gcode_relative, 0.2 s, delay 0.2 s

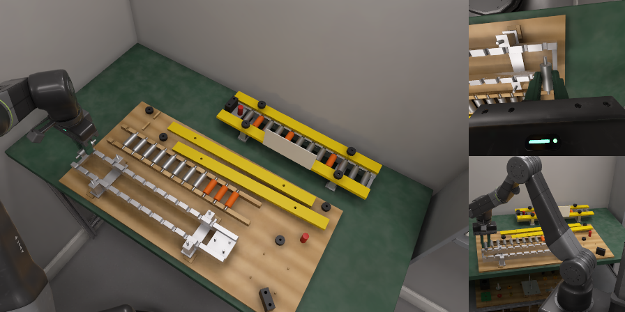R 579 -74 101, 0 -1 -100, 74 67 0, 18. Base. Camera -32 -258 905, 51 -21 -84, -28 -96 6

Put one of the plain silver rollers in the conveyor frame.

G91 G1 X-0.4 Y0.6 Z-3.4 A0.0 B0.0 C0.0 S0.0
